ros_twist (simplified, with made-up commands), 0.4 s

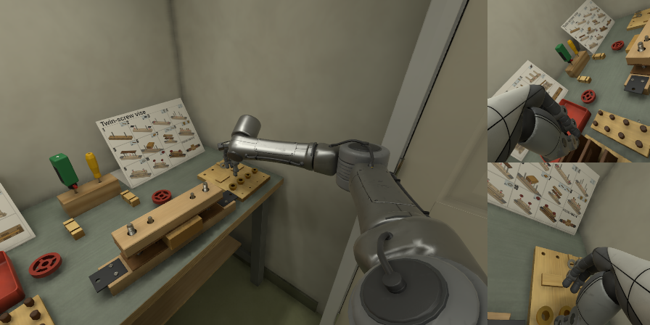R 744 -522 915, -1 0 -100, 95 -32 -1, 43, tips 14 21 134, 25 80 135, 7 81 135, -11 44 72. L 573 239 1053, 0 0 -100, -94 34 0, 0, tips 18 -45 134, 26 -55 135, 6 -53 135, -11 -45 65. Base. Head -40 31. Camera 125 -59 1419, 65 -55 -52, -64 -76 0

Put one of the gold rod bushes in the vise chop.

right_twist: {linear: {x: 0.003, y: 0.001, z: -0.052}, angular: {x: 0.00, y: 0.00, z: 0.00}}
right_gripper: {position: 0.043}
right_thumb: {thumb_x: 0.000, thumb_y: 0.000, thumb_z: 0.000}
right_index: {index_x: 0.000, index_y: 0.000, index_z: 0.000}
right_middle: {middle_x: 0.000, middle_y: 0.000, middle_z: 0.000}
right_ring: {ring_x: 0.000, ring_y: 0.000, ring_z: 0.000}
left_twist: {linear: {x: 0.000, y: 0.000, z: 0.000}, angular: {x: 0.00, y: 0.00, z: 0.00}}
left_gripper: {position: 0.000}
left_thumb: {thumb_x: 0.000, thumb_y: 0.000, thumb_z: 0.000}
left_index: {index_x: 0.000, index_y: 0.000, index_z: 0.000}
left_middle: {middle_x: 0.000, middle_y: 0.000, middle_z: 0.000}
left_ring: {ring_x: 0.000, ring_y: 0.000, ring_z: 0.000}
cmd_vel: {linear: {x: 0.000, y: 0.000}, angular: {z: 0.000}}
head: {pan: 0.00, tilt: 0.00}
